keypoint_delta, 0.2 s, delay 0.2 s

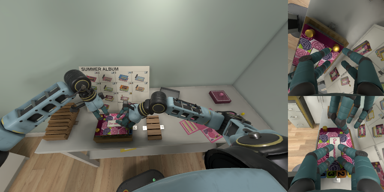R -113 465 250, -77 64 -1, -2 -1 100, 8, tips 18 -12 131, 19 12 131, -19 11 131, -19 -12 131. L -214 459 289, 8 100 5, -57 0 82, 28, tips 19 22 131, 19 -22 131, -19 -22 131, -19 22 131. Base. Head -20 49. Camera 566, 0 75 66, 100 0 0

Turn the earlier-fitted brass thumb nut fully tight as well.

R499506500500500504500500495t500500500i500500500m500501501r500502500 L496517503471500479502500542t500500500i500500500m500500500r500499500 B500500500
